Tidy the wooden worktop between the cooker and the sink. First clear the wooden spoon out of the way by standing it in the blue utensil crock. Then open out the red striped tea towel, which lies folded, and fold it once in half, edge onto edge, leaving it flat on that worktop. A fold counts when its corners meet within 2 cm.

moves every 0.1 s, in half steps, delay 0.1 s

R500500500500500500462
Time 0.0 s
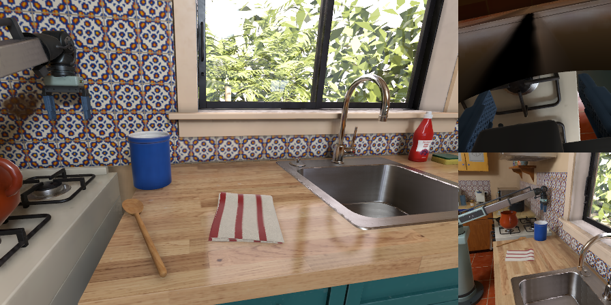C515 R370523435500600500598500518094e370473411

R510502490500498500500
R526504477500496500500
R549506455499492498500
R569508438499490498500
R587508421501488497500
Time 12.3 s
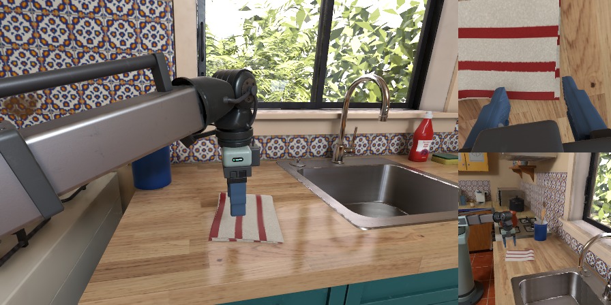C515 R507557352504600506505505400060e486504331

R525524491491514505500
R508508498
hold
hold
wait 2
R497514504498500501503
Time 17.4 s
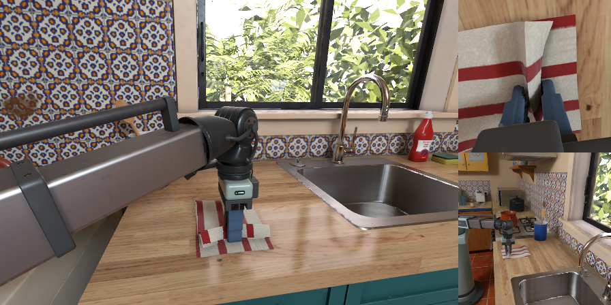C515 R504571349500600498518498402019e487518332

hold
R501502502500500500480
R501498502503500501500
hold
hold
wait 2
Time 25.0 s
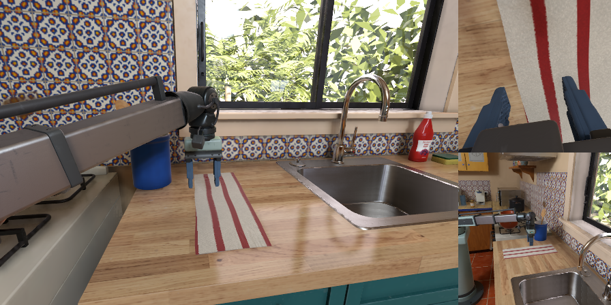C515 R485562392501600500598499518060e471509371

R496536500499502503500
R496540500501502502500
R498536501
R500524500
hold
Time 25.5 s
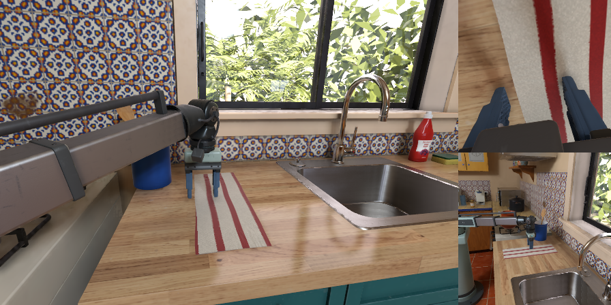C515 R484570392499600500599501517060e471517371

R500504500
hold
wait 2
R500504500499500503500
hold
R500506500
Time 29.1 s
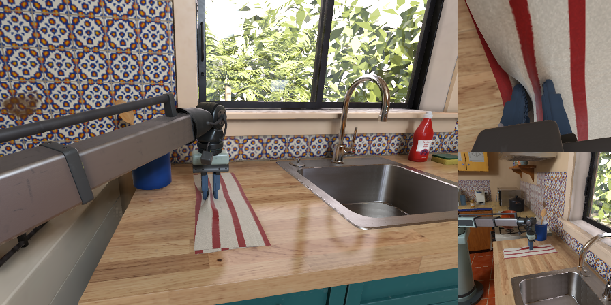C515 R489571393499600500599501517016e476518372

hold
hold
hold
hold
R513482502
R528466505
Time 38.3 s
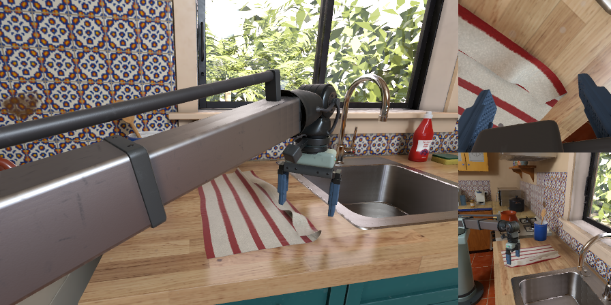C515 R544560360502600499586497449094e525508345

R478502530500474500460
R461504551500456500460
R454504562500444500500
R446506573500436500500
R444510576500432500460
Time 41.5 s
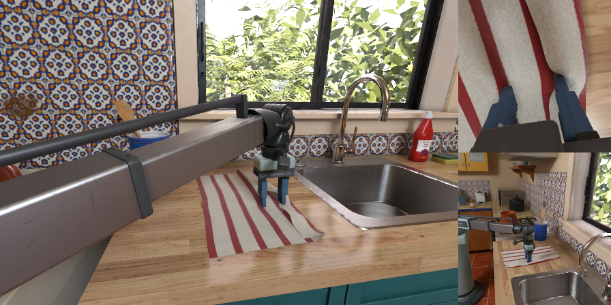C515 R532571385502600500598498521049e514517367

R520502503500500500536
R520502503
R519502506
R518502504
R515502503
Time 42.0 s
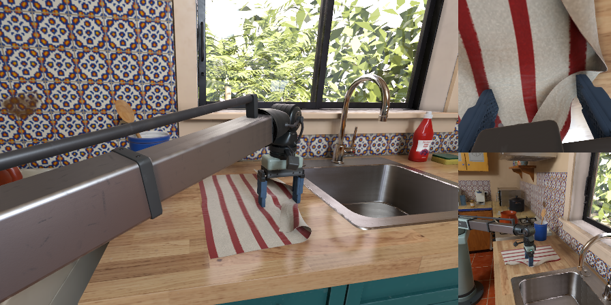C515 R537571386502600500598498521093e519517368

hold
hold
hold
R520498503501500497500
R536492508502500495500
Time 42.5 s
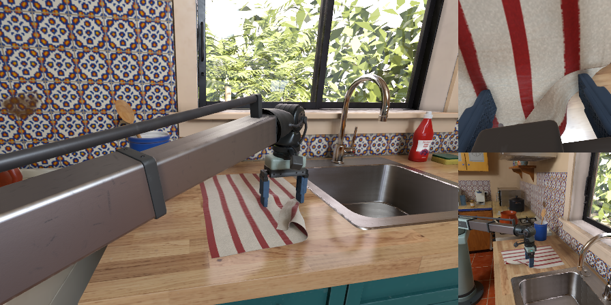C515 R538571387501600500598499521094e521517368

R543474508
R538456507
R530448504
R521456505
R508472502
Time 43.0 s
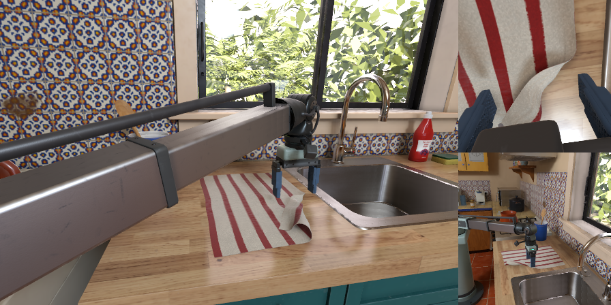C515 R547564388504600501598496521094e528510370

hold
hold
hold
R483502482500512500460
R462504459501526502460
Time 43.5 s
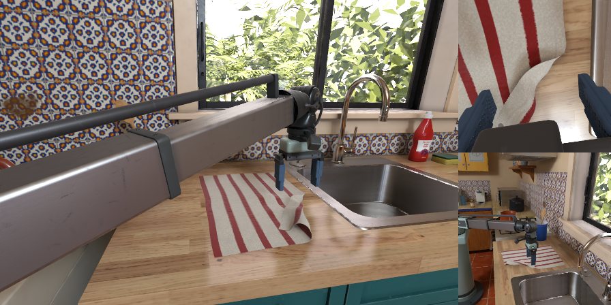C515 R548560389504600501598496521094e529507370

R435504431501540502460
R422510415499550503500
R422526415499550503460
R434544429499544503460
R458550457500528500460
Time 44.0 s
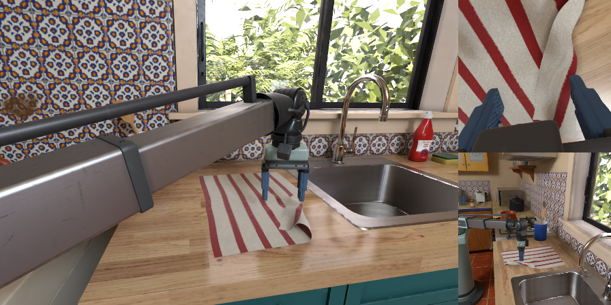C515 R533563372502600500599498487071e515510355

R482544483500512500460
R496526497500502500460
R500510500500500500460
R502504499500500500490
R502502499500500500490
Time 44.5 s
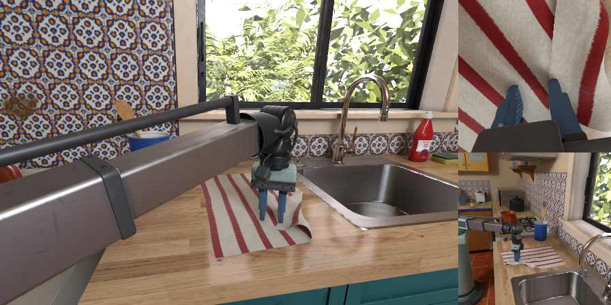C515 R527571366502600500597498474026e509518349

R500502500500500500491
hold
hold
hold
R500502500500498500495
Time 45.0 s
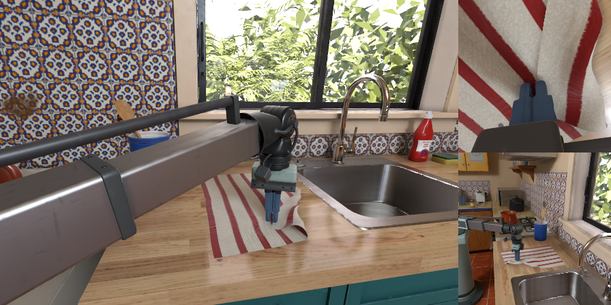C515 R527571366502600500596498474007e509518349

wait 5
R501504502
hold
hold
R500504500500500500540
R502502499500500500540
R506502499500500500540
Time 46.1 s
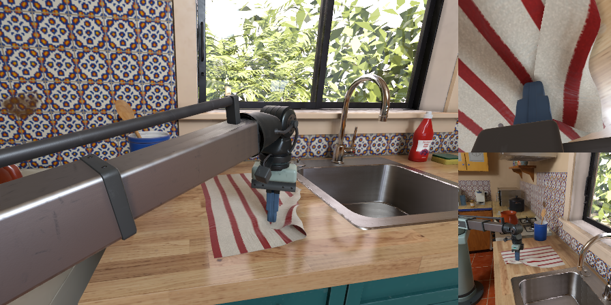C515 R528571366502600500597498474000e509518349

R512502498500500500540
R516502496500500500540
R518502495500500500540
R518502495500500500540
R519502497500500500540
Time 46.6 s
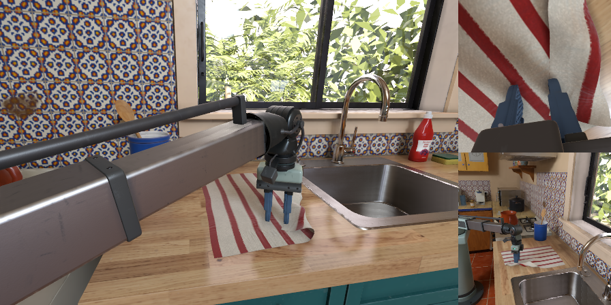C515 R531571365502600500597498474035e512518348

R520502496500500500540
R519504494500500500540
R519502494500500500536
R519502494
R520502496
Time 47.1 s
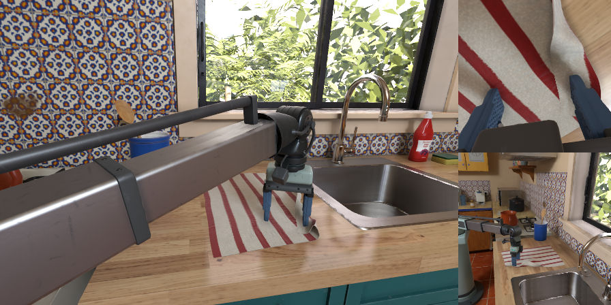C515 R536571364502600500596498474080e516518347

R520502496
R518504495
R513504495
hold
hold
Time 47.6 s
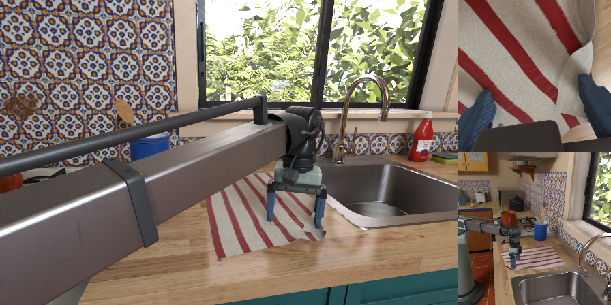C515 R539571363501600500596499474094e520518346

hold
R524500494499498498500
R546494489498498496500
R559478484
R556460486
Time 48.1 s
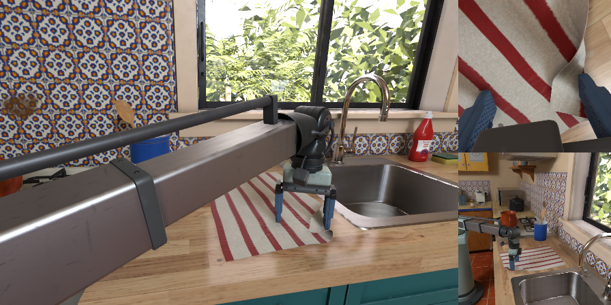C515 R545571362502600499597498475094e524517346

R543450488
R527452492
R514466497
R504486500
hold
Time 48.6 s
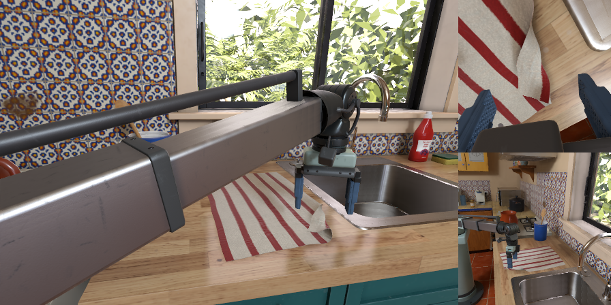C515 R554560360503600499597497475094e533508344

hold
hold
R479506503500504500460
R459514504500508500460
R447534504500512500460
R454550503501512502500
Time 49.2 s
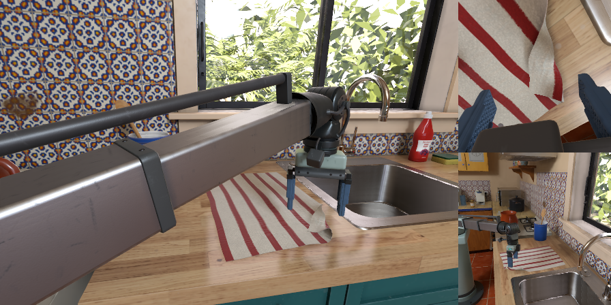C515 R549562360503600499596497472094e529509344

R470550503501508502460
R488538502500502500460
R498522501500500500460
R500508500500500500460
R502504499500500500490
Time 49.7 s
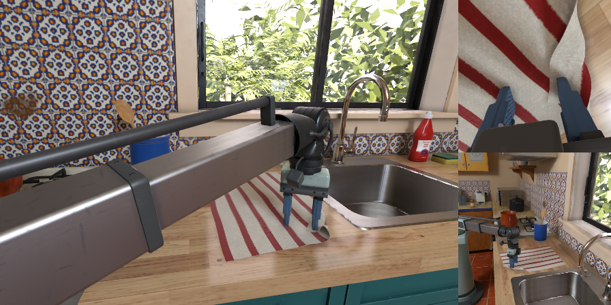C515 R543571360502600499594498467045e523518344

R500504500499500498490
R500504500499500498490
R500502500500500500490
R502504499500500500490
R502504499500500500491
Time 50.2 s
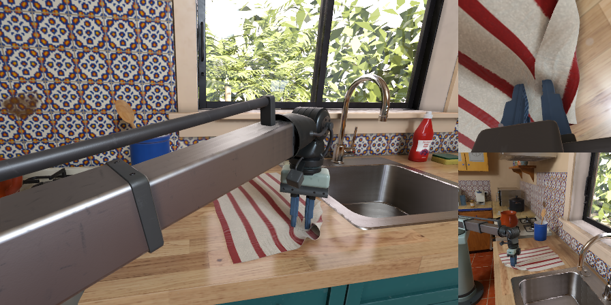C515 R543571360502600499594498466014e523518344

R500502500500500500494
R500504500500500500495
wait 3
R500502500
hold
hold
R503502501500500500540
R504502500500500500540
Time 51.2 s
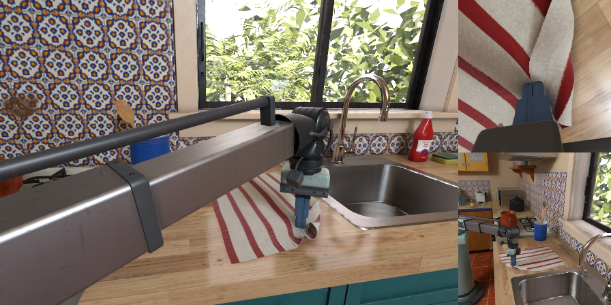C515 R543571360502600499594497466000e523518344

R508502498500500500540
R513502495500500500540
R517502493500500500540
R519502494500500500540
R519502494500498500540
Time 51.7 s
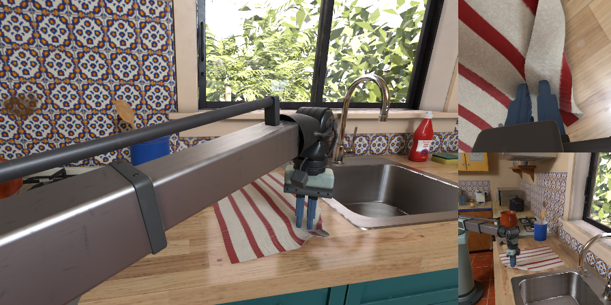C515 R545571360502600499594497466016e525517344

R519502494500498500540
R519502492500500500540
R519502492500500500540
R519502492500500500540
R519502494500500500533
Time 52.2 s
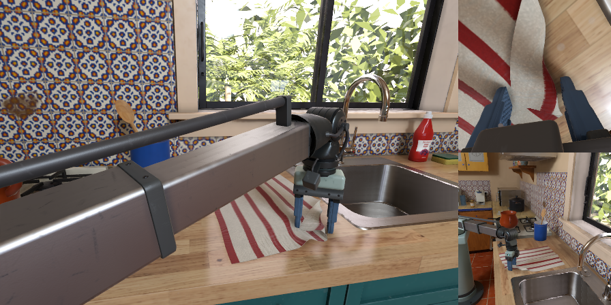C515 R549571358502600499594498467056e530517342

R519502494
R519502494
R515502494
hold
R505502497
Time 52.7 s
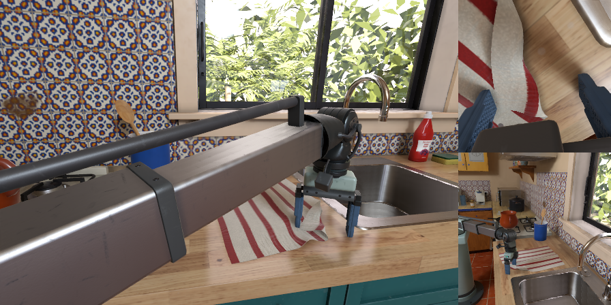C515 R554571356502600499594498467094e534517341

hold
hold
R519500492501502497500
R536494487
R545476482
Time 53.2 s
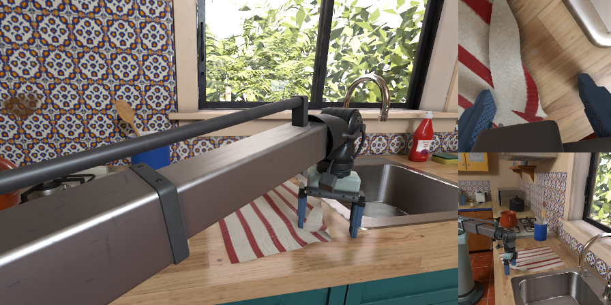C515 R556571355502600500594498466094e535517340

R540456485
R530448488
R521456493
R511472496
hold
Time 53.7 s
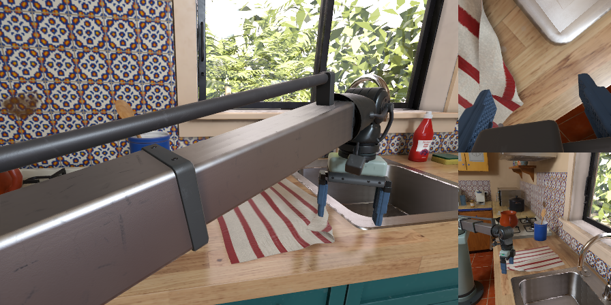C515 R564561353503600500594497466094e543509338

R500500500
hold
R497502499
R483512502501494502500
R467526507500490504500
R454538511501486506500
R454544511501484506500
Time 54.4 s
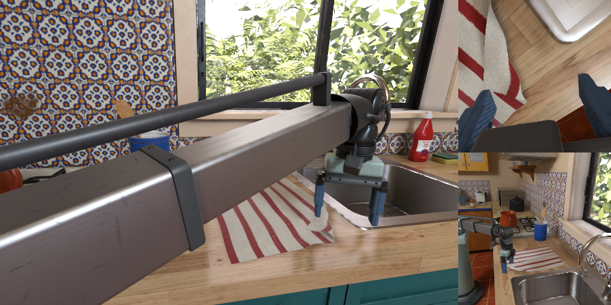C515 R561563353501600500595499469094e541510338

R465542507503488505500
R484534504
R496518500
R498506501
hold
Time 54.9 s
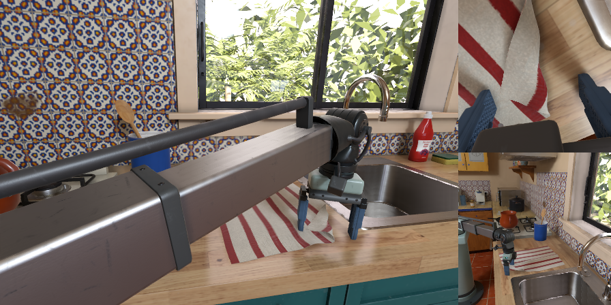C515 R554571354498600501597502477094e536518338

hold
hold
R498504501499500503500
R498506501
hold
hold
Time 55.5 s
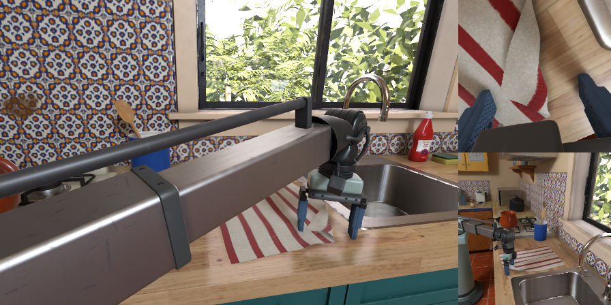C515 R554572354499600500597501477094e536518339

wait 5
R502506499502500504461
R508506498
R514506497
R516506496
R512506498
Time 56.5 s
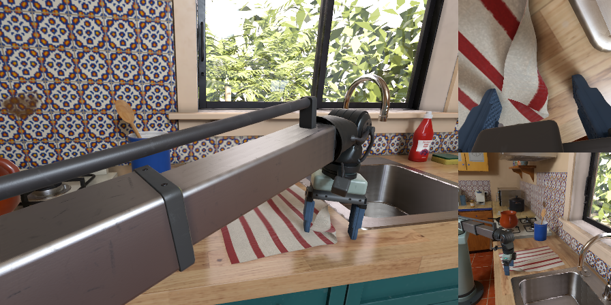C515 R557572354499600501597502477077e538518338

R508506498
R506506499
R504506500
R504506500
hold
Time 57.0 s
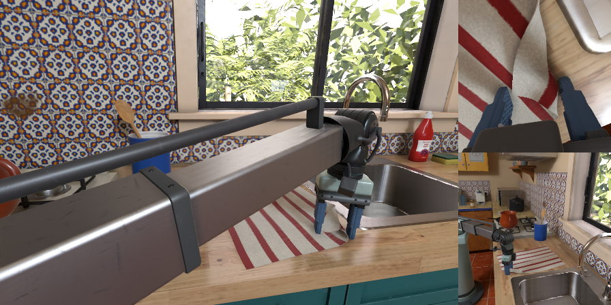C515 R558572354498600501597502477054e540518338

hold
R504506500499500498500
R504506500499500494500
R496506500499502494500
R478506501498506496500
R462506500499510498500
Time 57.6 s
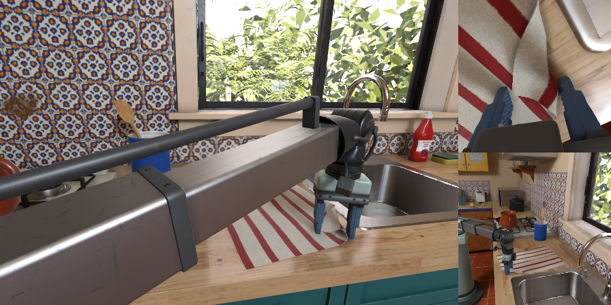C515 R558571354500600500597499476055e539518338

R451506502499514498500
R450506500499514498500
R457506501499510498500
R470506498500508500500
hold
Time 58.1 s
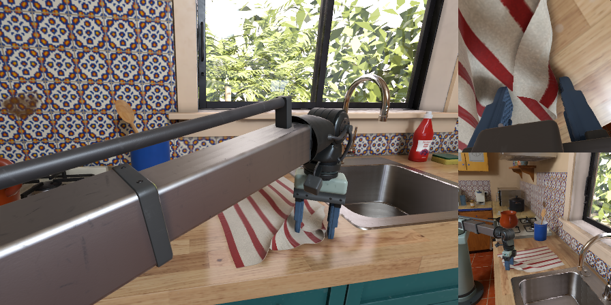C515 R548571354501600499594499467055e528518338

R496506500
R498506501499500498500
hold
R498496501
R498476501
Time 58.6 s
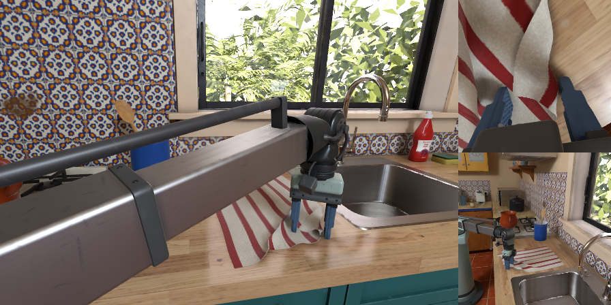C515 R546571354501600500594499465055e527518338

R497460495499488498500
R494458485499470498500
R490470478500454500500
R487484473500444500500
R487494475500446500500
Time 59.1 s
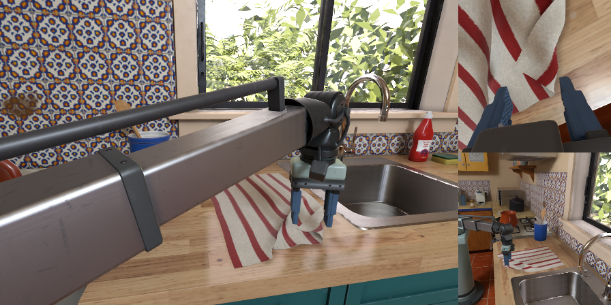C515 R544563351502600500599498488055e525511336

R489498479499454498500
R493498483499468498500
R498500492500486500500
hold
hold
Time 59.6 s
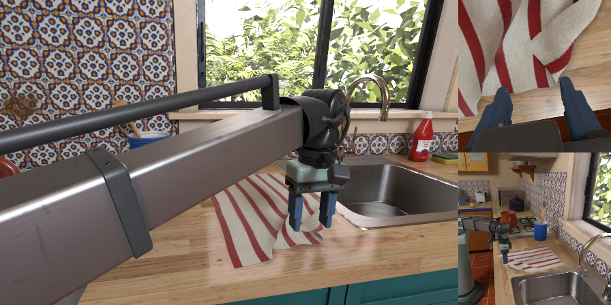C515 R542563347502600500598498518055e522510331

hold
R498504496500500500460
R494508494500500500460
R496514493500500500460
R497516495
R501518497500500500460
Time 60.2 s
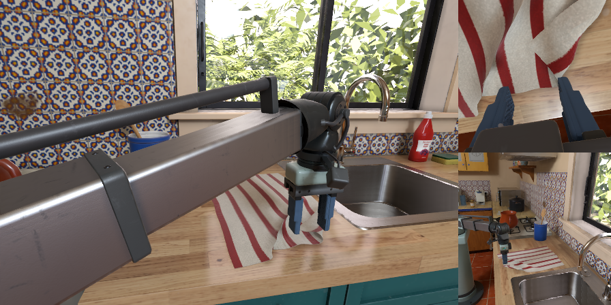C515 R541564346502600500598498518047e521512330

R499518498500500500462
R500520500
R500518500
R500516500
R500512500
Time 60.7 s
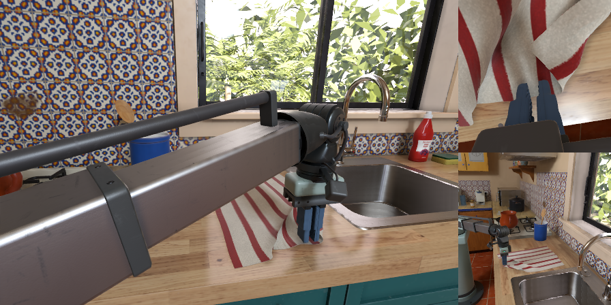C515 R541569345502600500598498518006e521516330

R500510500
R500508500
hold
R500502500
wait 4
R500504500
hold
hold
R502504499500500500540
R504504500500500500540
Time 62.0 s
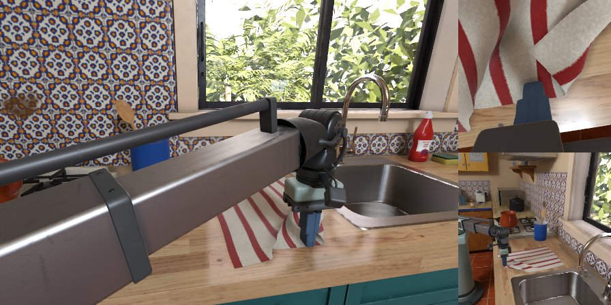C515 R541571345502600500598498518000e521518329

R508504502500500500540
R514504504500500500540
R517504502500500500540
R517504502500500500540
R518504504500500500540
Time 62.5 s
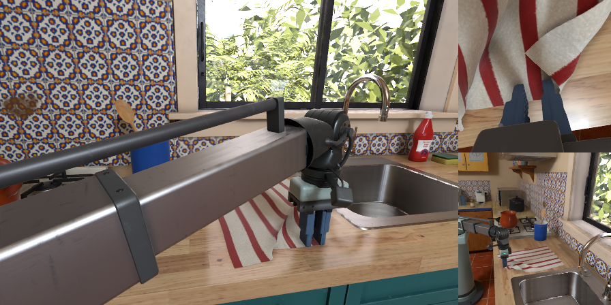C515 R544571346502600500598498518023e524518330

R518504504500500500540
R518504504500500500540
R518506504500500500540
R519504506500500500539
R518504504
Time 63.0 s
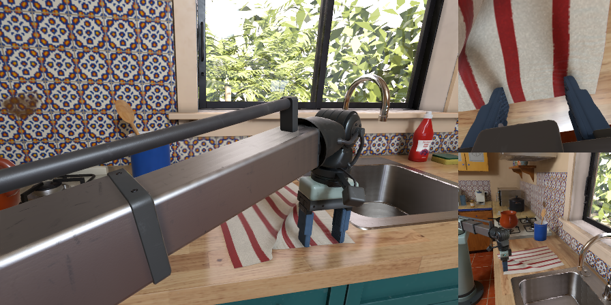C515 R549571346501600500598499517068e529518331

R515504503
R515504503
R513504502499500498500
R508504502
hold
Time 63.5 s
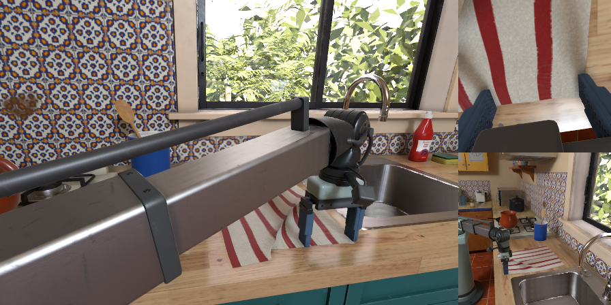C515 R553571347501600500598499517094e533518332

hold
hold
R501480502501500497467
R496458502501504497500
R479442503501524497500
R459446504500546500500
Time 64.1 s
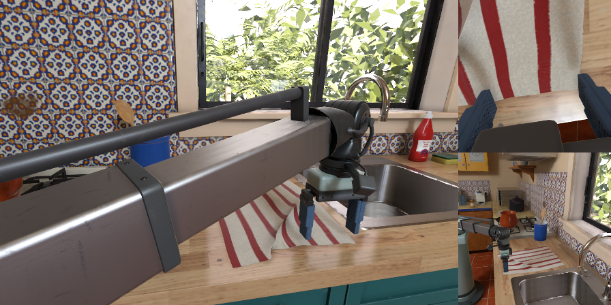C515 R552566347502600500599498515089e532514332

R440464507501564502500
R429486511501576502500
R423496513502584499500
R423498510502586499500
R425500509503584501500
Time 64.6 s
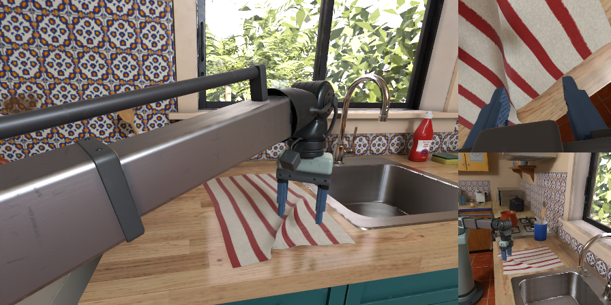C515 R536560350502600500589498454061e518507333

R423500510501586502500
R418508513501584502500
R415520512501580502500
R419540510503564501500
R430554509500544500500
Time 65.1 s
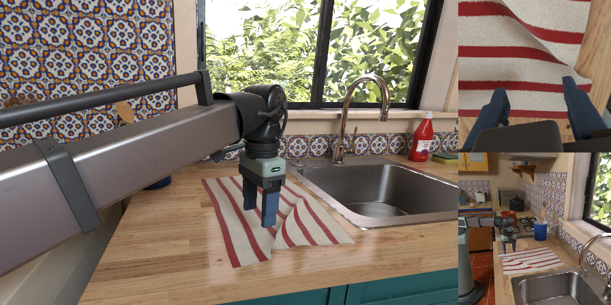C515 R515562352501600500536500407061e499509335

R454552507500524500500
R477542503
R494524501
R498508501501500502500
hold
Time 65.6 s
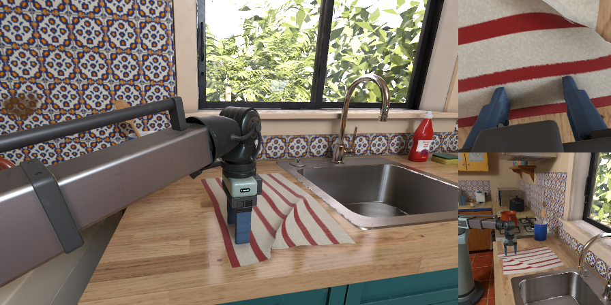C515 R507571353501600500521500402061e489518335

R501508502500500500500
hold
R500506500
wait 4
R492504502
R479504503
R462506502
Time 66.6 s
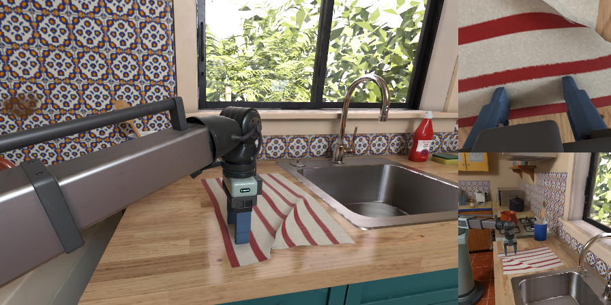C515 R506571353501600500521500402061e489518335

R453506501
R453506501
R460506501
R473506501
R487506500
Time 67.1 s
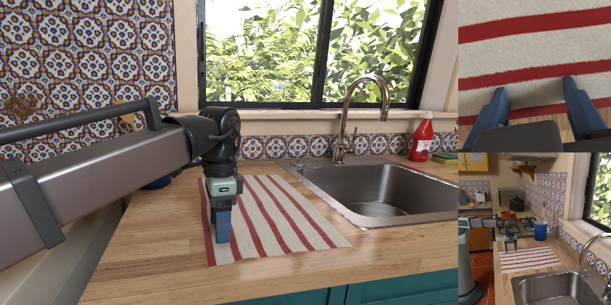C515 R496571354501600500521500402061e480518335

hold
hold
hold
R502486499
R511464496
R536450487500500500500
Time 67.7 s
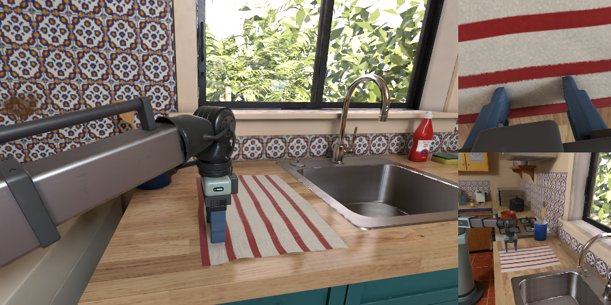C515 R495571354501600500521500402061e478518335

R566452480500502500500
R595470473500504500500
R610490468499506503500
R608500468499506503500
R597500472500504500500
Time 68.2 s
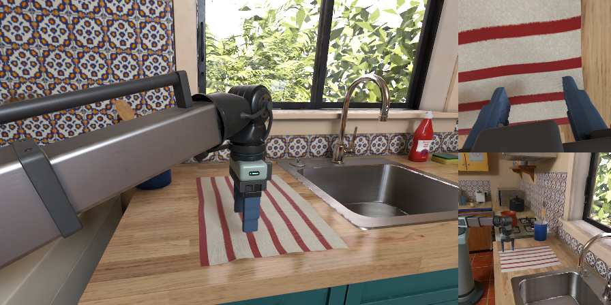C515 R513562348500600500518500402061e496509331

R577500479
R555500484500502500500
R529500491
hold
hold
